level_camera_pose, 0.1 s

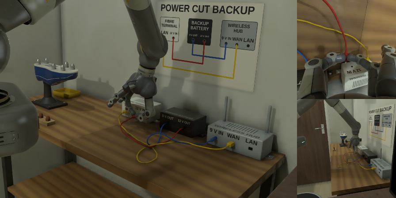R -38 392 1148, -20 96 18, -73 -27 63, 3, tips 0 -15 159, 30 108 170, 0 11 161, -30 114 166. Base. Camera 437, 1 27 96, 100 -3 0
R491598537480596518427473563003t500500500i500500500m500500500r500500500 B500500500

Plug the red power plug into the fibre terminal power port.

R488601544480596519427472563000t500515490i500499500m500477484r500494504
